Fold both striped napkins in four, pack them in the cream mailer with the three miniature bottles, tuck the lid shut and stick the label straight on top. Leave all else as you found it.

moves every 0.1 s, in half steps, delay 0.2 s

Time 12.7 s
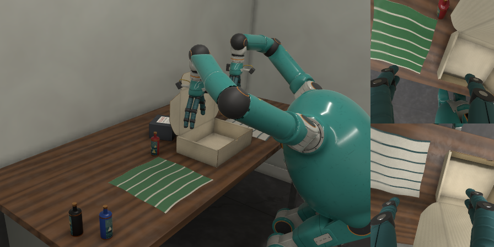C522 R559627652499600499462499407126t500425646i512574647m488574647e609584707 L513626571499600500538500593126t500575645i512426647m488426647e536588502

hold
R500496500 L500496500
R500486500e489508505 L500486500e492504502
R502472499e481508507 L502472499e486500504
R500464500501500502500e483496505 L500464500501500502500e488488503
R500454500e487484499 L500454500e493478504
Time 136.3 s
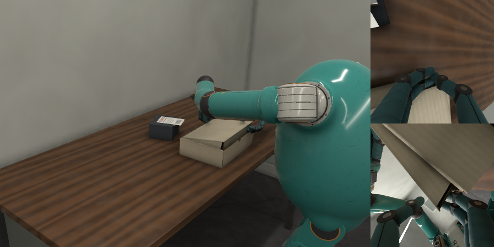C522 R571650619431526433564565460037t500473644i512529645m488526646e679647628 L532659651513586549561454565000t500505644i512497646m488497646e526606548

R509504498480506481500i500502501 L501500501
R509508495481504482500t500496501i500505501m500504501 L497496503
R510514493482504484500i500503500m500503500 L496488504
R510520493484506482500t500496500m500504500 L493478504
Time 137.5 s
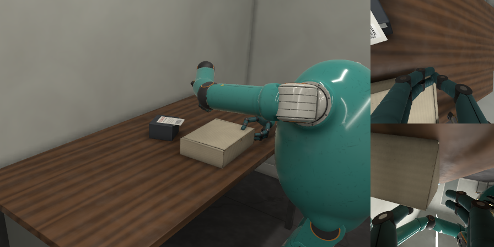C522 R575659616432526432573525436053t500464646i512534646m488534647e684646626 L532642652513586549561454565000t500505645i512497646m488497646e524597548

hold
hold
Rt500503500
Rt500503499
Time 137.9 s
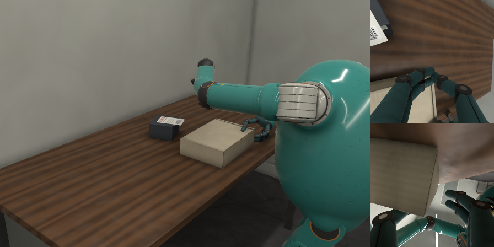C522 R575660616432526432573525436053t500464646i512534646m488534647e684646626 L532642651513587548561454565000t500505645i512497646m488497646e524597548

Rt500499499i500503500m500503500
R504496504 L493498498497506508500t500503500i500497500m500497500
R507486510t500499500 L486496497491514517500t500511501i500489501m500488501
R515472522t500499500 L478496491485524528500t500516501i500484501m500484501
R526462531 L469496487480534540500i500486500m500486500
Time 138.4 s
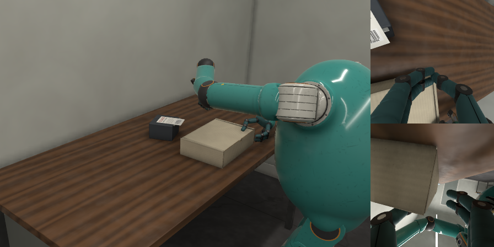C522 R576659617432526432573525436056t500463645i512536646m488536647e684645627 L530641651510589545567460563000t500509645i512493646m488493646e525595550

R541460544 L464496484475538547500m500491500
R554460556 L462496483473540550500t500503500
R568462568e532468508 L462496483473540550500
R575464572e529468508 L462496483473540550500
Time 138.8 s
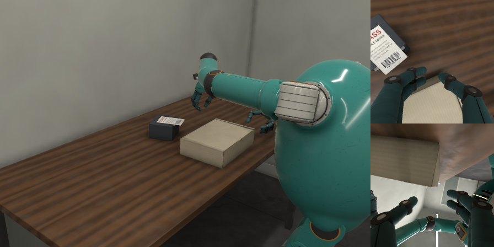C522 R585650627432527432573525436057t500462645i512537646m488537647e690639630 L522641647489595528590497544024t500521646i512480646m488480646e531587555

R575464572 L461496481473540550500
R570468566 L463500480473540550500
R552476550 L461500481474540549500
R533486532 L464504482474538546500
